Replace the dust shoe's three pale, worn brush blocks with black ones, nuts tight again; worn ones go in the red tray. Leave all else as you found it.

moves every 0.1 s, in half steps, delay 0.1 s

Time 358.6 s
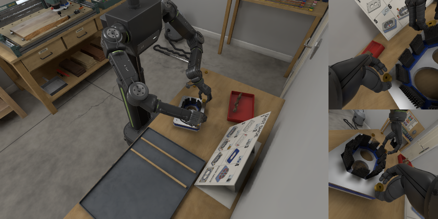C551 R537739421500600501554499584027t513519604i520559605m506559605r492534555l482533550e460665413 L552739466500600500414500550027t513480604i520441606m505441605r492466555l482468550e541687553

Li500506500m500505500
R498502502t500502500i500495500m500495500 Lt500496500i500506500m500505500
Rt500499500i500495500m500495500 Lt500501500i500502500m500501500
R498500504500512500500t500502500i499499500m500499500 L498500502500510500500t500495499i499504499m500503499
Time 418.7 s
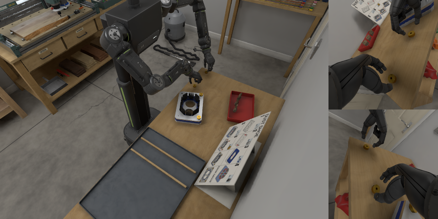C551 R541743511500600500599500516037t513515604i520564605m505564605r492534555l482533550e476683445 L568743547500600500459500591037t513486605i520436605m505436605r492466555l482467550e543641612

R496498498 L496498496
hold
hold
hold
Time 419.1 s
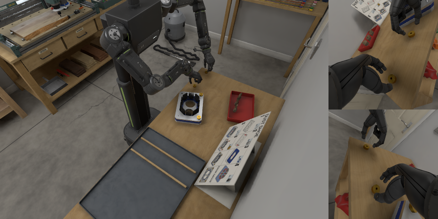C551 R541743511500600500599500516037t513515604i520564605m505564605r492534555l482533550e476683445 L568743547500600500459500591037t513486605i520436605m505436605r492466555l482467550e543641612

hold
R498508498 L496506500
R498518498 L496516500
R498526498 L496524500
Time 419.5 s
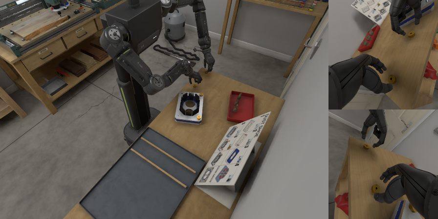C551 R541744511500600500599500516037t513515604i520564605m505564605r492534555l482533550e475684445 L568744547500600500459500591037t513486605i520436605m505436605r492466555l482467550e543642612

R498528498 L496528500
R498530498 L494528500
R500528500t500502500i500497500m500497500 L494528498t500497500i500503500m500503500
Rt500504500i500495500m500495500 L494520498t500494500i500505500m500505500
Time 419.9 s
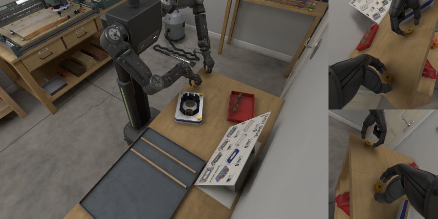C551 R541748510500600500599500516036t513515604i520564605m505563605r492534555l482533550e474685447 L567748547500600500459500591036t513485605i520437605m505437605r492466555l482467550e543645610

R498510500t500504500i500495500m500495500 Li500505500m500505500
Rt500504500i500495500m500495500 Lt500495500i500505500m500505500
Rt500503500i500495500m500495500 Lt500495500i500505500m500505500
Rt500503500i500495500m500495500 Lt500495500i500505500m500505500
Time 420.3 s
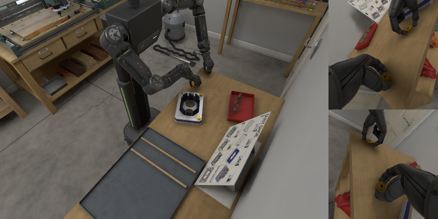C551 R541750510500600500599500516025t513520604i520557605m505557605r492534555l482533550e474686448 L567750546500600500459500591023t513479605i520443606m505443605r492466555l482467550e543647610

Rt500503500i500495500m500495500 Lt500495500i500506500m500505500
Rt499504500i500495500m500495500 Lt500499500i500501500m500501500
R498498500t499499500i500498500m500497500 L498498500t500492498i500504499m500503499l500500499
R498488500t500506499i499497499m500497499 L498488500t501485495i499506497m500506497r500500498l501500498
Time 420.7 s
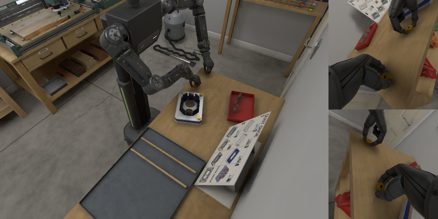C551 R541750510500600500599500516020t513521605i520553606m506553606r492534555l482533550e474686448 L567750546500600500459500591019t513477605i520445606m505445606r492466555l482467550e543647610

R498480500t501514497i499494498m499495497r499500497l500500498 L498478500t502481493i499509497m500508496
R498470500t502519494i499492497m499493496l501500498 L498470500t502483494m500508496r500500498l501500498
R496468498 L498468500t502483494i499511497m500509496r500500498l501500498
R496476498t502518495i498490497m500491497r500500498l501501498 L496476500i498511497r500500498
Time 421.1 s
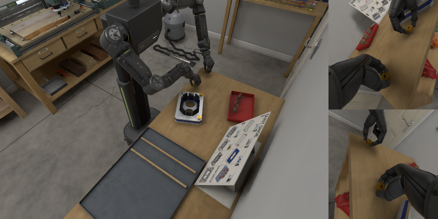C551 R541746511500600500599500516016t513523604i520553605m505552605r491534553l482533548e475685447 L567746546500600500459500591017t513475604i521446605m506446605r492466553l483467548e543644611

Rt502517495i498489497r500500498 Lm499509497r500500498l500500498
Rr500500498l500500498
R498496500 Lt502482494r500500498l500500498
Rr500500498l500500498
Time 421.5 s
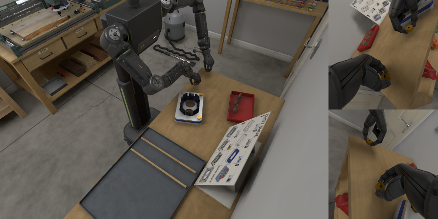C551 R541745510500600500599500516016t513523604i520552606m505551605r491534551l482533546e475684446 L567745546500600500459500591017t513476604i520446605m505447605r492466551l482467545e543643611

Lr500500498l500499498
R496494498 L496498498
R494476494t502518494r500501498l500501498e508488488 L490496488
R492452488e510478474 L482496476500498500500r500499499l500499499
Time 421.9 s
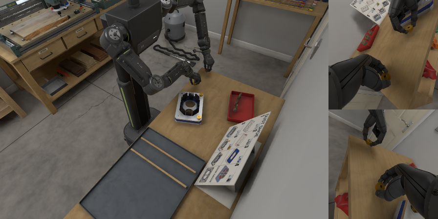C551 R541744510500600500599500516016t513523604i520552606m505551605r492534549l482534544e475684445 L567745546500600500459500591017t513476604i520446605m505447605r492466549l482466544e543643611

R488416478e509466458 L467494457500496500500
R483388466500498500500e507454442 L455490437
R471378441500486500500e494440414 L440488415500494498500
R458384415500470500500r500501499l500501500e476424386 L428486399500492500500r499499499l500499500
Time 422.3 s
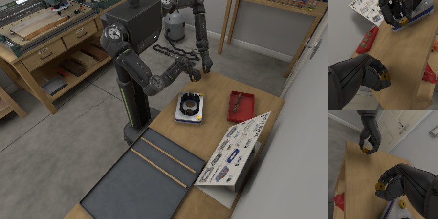C551 R539730506500600500598500517016t513523604i520553606m505551605r492535548l482534543e476678437 L562744538500600500457500590017t513476604i520446605m505447605r492465548l482466543e545645609

R446414383500448500500 L420484388500492500500
R435448361500428502500 L416482382500490500500
R427474345500416502500 L412484378500492500500e536558419
R425488339500412502500 L410484378500490500500e534564407
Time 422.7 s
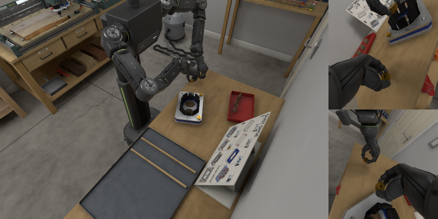C551 R531720487500600499588501548016t513523604i520553606m505551605r492536547l481535543e466664416 L550742520500600500453500588017t513476604i520446605m505447605r491464547l482465543e549653600

R425490337502412500500 L412482378498492500500e532564395
R429492335502412500500 L412482380498490500500
R433492333502414498500 L414482380500490498500
R433494335504412498500 L412484378500490498500
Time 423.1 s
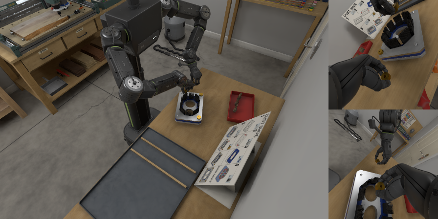C551 R519720461499600498556502583016t513523604i520553606m505551605r492536547l481535543e452647402 L537740501500600500448500586017t513476604i520446605m505447605r491464547l482465543e554663584

R431504341504412498500 L414484380500492500500e497568364
R431520349506414500500 L418484386500492500500e487560368
R442552373504436500500 L428486401500494500500e484548382
R454580401 L440488419500494500500e480538400
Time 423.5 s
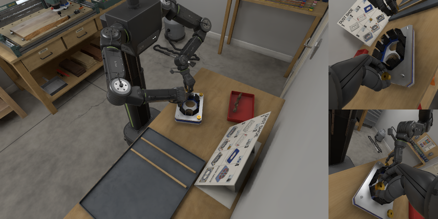C551 R510722438500600499516501599016t513523604i520553606m505551605r492536547l481535543e443649400 L525737484500600501444500583016t513476604i520447605m504449605r491464547l482465543e553673564

R467590433 L453490437498496500500m501505498e481528424
R477582454i498490497m500492497r500501500 L465492453m501504498e485518444
R484554474t502514496
Ri498489496
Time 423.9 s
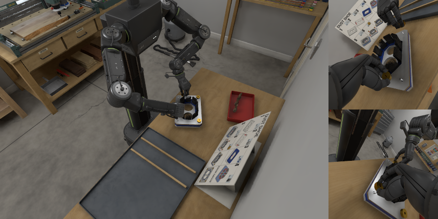C551 R506735429500600500509500600011t513527603i520552606m506549605r492536547l481535543e442655402 L519736475500600500442500582011t513473604i520447605m505451604r491464547l482465543e550677554

L496498494
R498502500
Rt502517494m499494496 L500500500500500500500
hold
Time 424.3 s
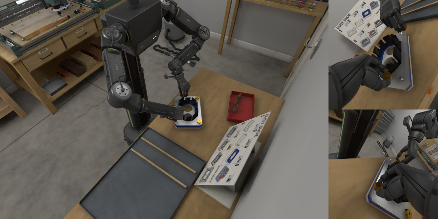C551 R505736428500600500509500600013t512524604i520552606m505548605r492536547l481535543e442655402 L518736475500600500443500582013t513475604i520447605m505451604r491464547l482465543e550677553

hold
hold
Rm500494498e496516504 L500500500
Re486530508
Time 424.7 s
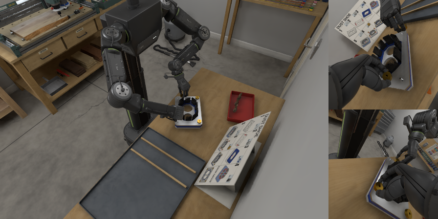C551 R505736428500600500509500600015t512523604i520552606m505549604r492536547l481535543e442655402 L518736475500600500442500582015t513476604i520446605m505451604r491464547l482465543e550677553

Re480546514 Lt501480494i499511497m500503499
Re478552518
R498500500e480552520
R498500500500500500500e486540516
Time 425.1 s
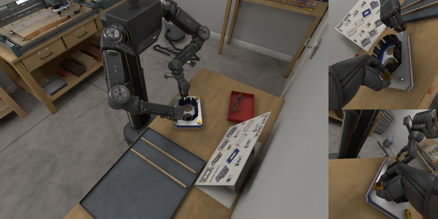C551 R505736428500600500509500600015t512523604i520553606m505549605r492536547l481535543e439662404 L518736475500600500442500582015t513476605i521447606m505451604r491464547l482465543e550677553

hold
hold
hold
hold
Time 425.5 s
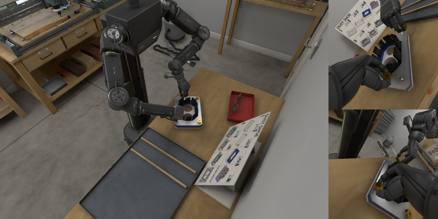C551 R505736428500600500508500600015t512523604i520553606m505549605r492536547l481535543e438665405 L518736475500600500442500582015t513476605i521447606m505451604r491464547l482465543e550677553

Rt504519494
hold
hold
R500500498 L496500500t503480493i498511496
R504500498 L492502500
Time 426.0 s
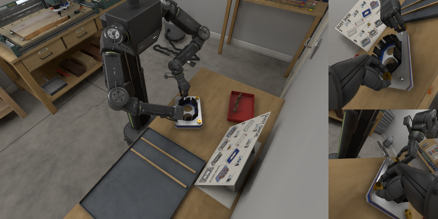C551 R505736428500600500508500600015t513523604i520553606m505549605r492536547l481535543e438665405 L518736475500600500442500582015t513476605i521447606m505451604r491464547l482465543e550677553

R506500498 L488502500
R508500498 L486502500
R506500496 L484504500
R506500496t502519494m500495498 L484504500
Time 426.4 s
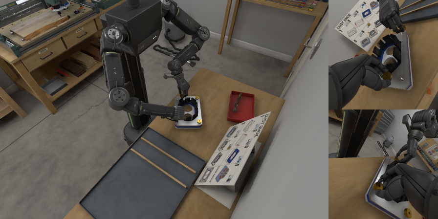C551 R507737428500600500509500600015t513523604i520553606m505549605r492536547l481535543e439666406 L517736475500600500442500581015t514475604i521446606m505450604r491464547l482465543e549678552

R506500496 L482504500
R508500498 L482504502
R508500498 L482506502
R508500498 L482506502
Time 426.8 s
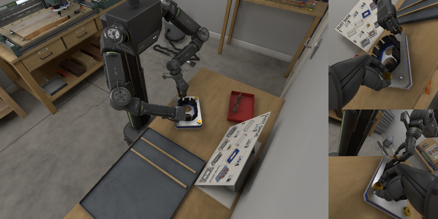C551 R508737427500600500508500600015t513523604i520553606m505549605r492536547l481535543e440666406 L515736474500600499442501581015t514475604i520446606m505450605r491464547l482465543e549679552

R506500496 L482506502
R506500496 L482508502
R502502498 L484508502
R502504500 L484508502
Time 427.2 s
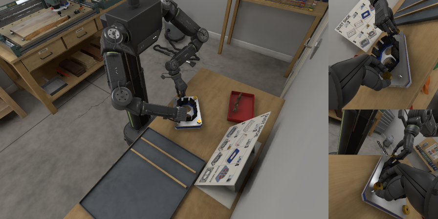C551 R509737427500600500508500600015t513523604i520553606m505549605r492536547l481535543e442666406 L513736474501600499442501581015t514475604i520446606m505450605r491464547l482465543e548680551

R500506502 L488510500
R500508502 L490512500
R500510502 L496512500
R500510504 L500510504
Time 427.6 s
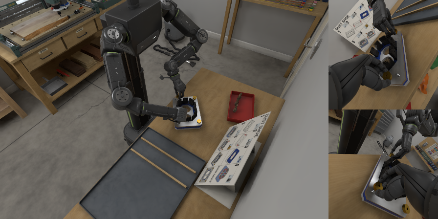C551 R509738426500600500509500600015t514523604i520553606m505548605r492536547l481535543e442667407 L511738474500600500442500582015t514475604i521446606m505449605r491464547l482465543e547681550

R500508504 L502508506
R500510504 L502508504
Rt501520494m500497499 L502506502
hold
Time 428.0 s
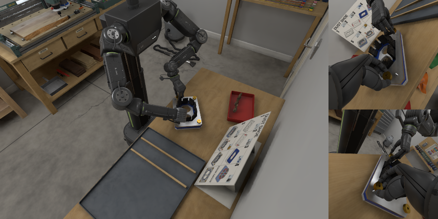C551 R509738426501600500508500600014t514523604i520552606m505548605r492536547l481535543e442667407 L511739474500600500443500582015t514475604i521446606m505450605r491464547l482465543e546681551

hold
hold
R500504504
R500498504
